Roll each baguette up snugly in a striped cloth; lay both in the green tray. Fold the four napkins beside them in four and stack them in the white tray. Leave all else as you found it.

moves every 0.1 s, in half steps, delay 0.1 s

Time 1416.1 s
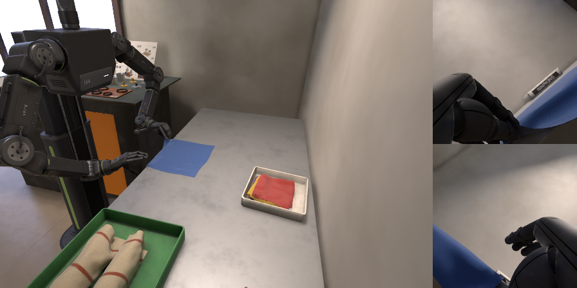C528 R422645467585548520547412511081t512489603i518589604m503590605r489590602l477588586e348594407 L440642527562562452451579538000t512465606i518457606m502461606r489462602l477461592e410582610

R491510499501506498500
hold
R498500499500502500500
R498500499
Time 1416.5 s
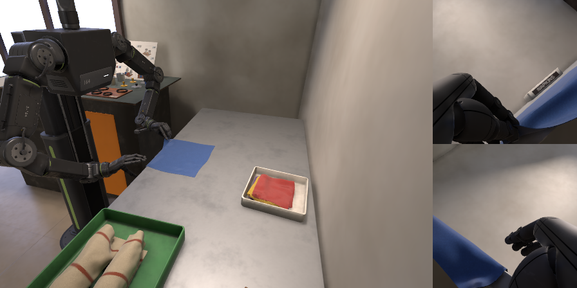C528 R420647467587547517546412509081t512489603i518589604m503590605r489590602l477588586e347596409 L440642527562562452451579538000t512465606i518457606m502461606r489462602l477461592e410582610

hold
hold
hold
hold
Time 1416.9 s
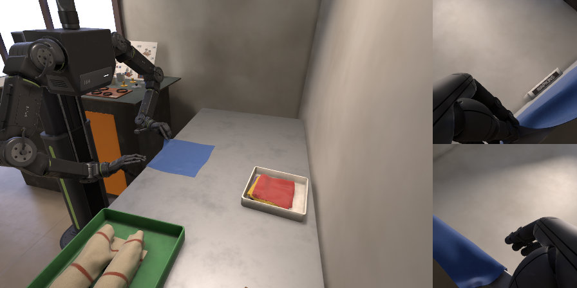C528 R420647467587547517546412509081t512489603i518589604m503590605r489590602l477588586e347596409 L440642527562562452451579538000t512465606i518457606m502461606r489462602l477461592e410582610

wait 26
R502500504
R505502508e511504504
R511504513500502500500
R515506518500504500500
R520508521
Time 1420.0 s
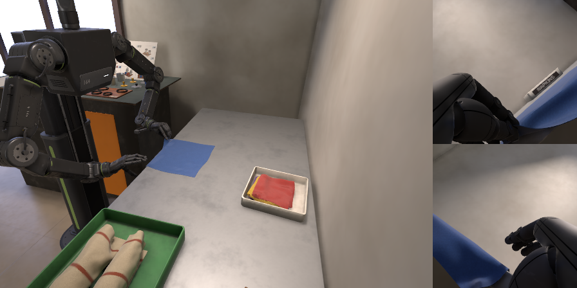C528 R421648468587547517546412509081t512489603i518589604m503590605r489590602l477588586e348597410 L440642527562562452451579538000t512465606i518457606m502461606r489462602l477461592e410582610

R522506522500504500500
R522506522500504500500
R524506519500504500500
R526504515500504500500
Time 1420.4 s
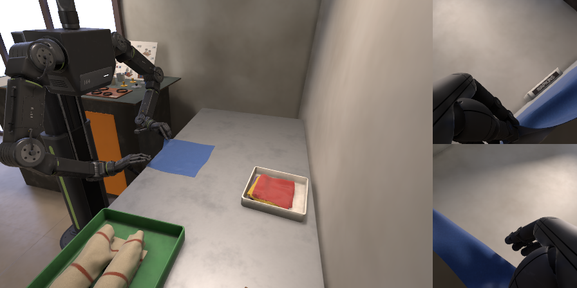C528 R425649472587547515546412508081t512489603i518589604m503590605r489590602l477588586e350600414 L440642527562562452451579538000t512465606i518457606m502461606r489462602l477461592e410582610

R528502512
R529500510500504500500
R530498508
R531498507500504500500
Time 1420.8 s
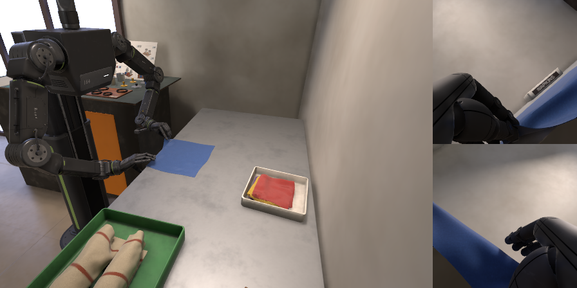C528 R430650474587547513546412507081t512489603i518589604m503590605r489590602l477588586e352602417 L440642527562562452451579538000t512465606i518457606m502461606r489462602l477461592e410582610

R529496506
R521492503
R514486504500502500500
R505482503
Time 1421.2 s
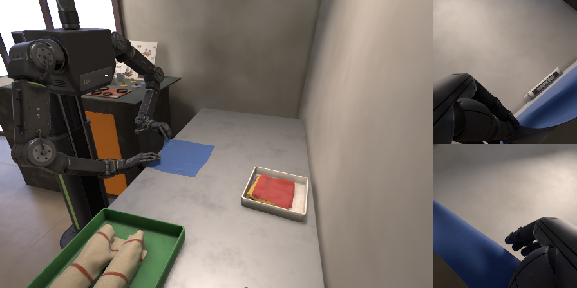C528 R435649475588547511547412506081t512489603i518589604m503590605r489590602l477588586e355603419 L440642527562562452451579538000t512465606i518457606m502461606r489462602l477461592e410582610

R502480501
R498478499
R498476499
R496476500
